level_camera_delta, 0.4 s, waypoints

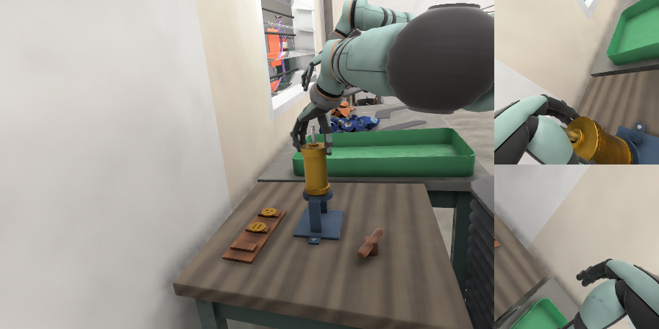R 211 97 951, 0 100 0, -95 0 30, 81, tips 13 -10 103, 18 89 104, 3 90 105. L 122 200 669, 0 100 0, 60 0 -80, 62, tips 13 -2 104, 18 -77 105, 4 -76 105. Camera 391, -4 31 95, 99 14 0

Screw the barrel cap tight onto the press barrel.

R500500500500500500500 L498500501500403501501t500500500
